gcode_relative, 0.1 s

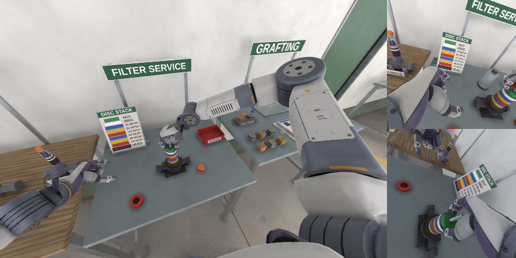R 559 -65 179, 0 -1 -100, 56 83 -1, 35, tips 14 22 124, 24 72 125, 6 72 126, -10 42 56, -22 41 51. L 509 189 190, 25 -72 -64, -94 -33 0, 50, tips 15 -2 124, 15 -92 125, 6 -43 74, -10 -40 66, -22 -39 59. Base. Camera 130 -28 649, 71 -26 -65, -34 -94 0

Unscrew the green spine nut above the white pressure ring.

T1 G91 G1 X0.0 Y0.0 Z0.0 A-0.1 B0.1 C6.7 S20.0
